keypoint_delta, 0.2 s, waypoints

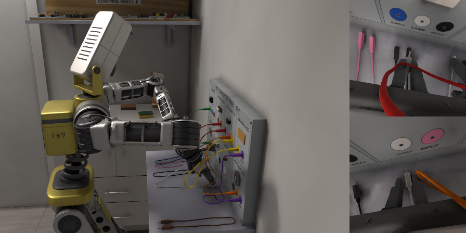R 158 654 1113, 57 82 6, 11 -1 -99, 20. L 113 631 1235, 57 82 5, 10 0 -99, 11. Base. Camera 685, 0 32 95, 100 -1 0

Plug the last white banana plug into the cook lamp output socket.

R503515500501500500500500500 L500500500499500511501500489 B500500500
